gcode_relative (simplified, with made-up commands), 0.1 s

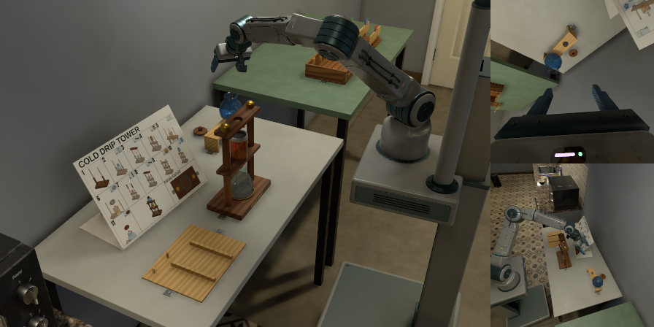R 672 -17 376, 48 -39 -79, 70 71 7, 78. Base. Camera -68 1550 1167, 33 -76 -56, -92 -39 -1

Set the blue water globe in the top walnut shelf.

G91 G1 X9.2 Y-21.0 Z-2.3 A-2.4 B-1.8 C3.3 S80.7
